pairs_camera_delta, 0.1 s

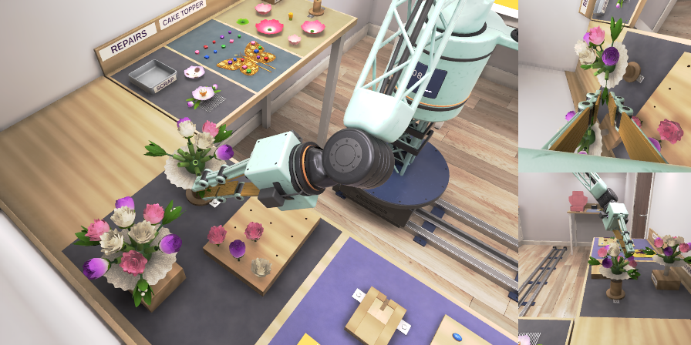R -108 31 775, -77 15 63, 57 60 56, 19. Camera 778, -1 -64 -77

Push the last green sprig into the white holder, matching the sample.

position x=-2 y=-5 z=+7 rotation rx=+0.0 ry=+0.0 rz=+0.1 grip=-3
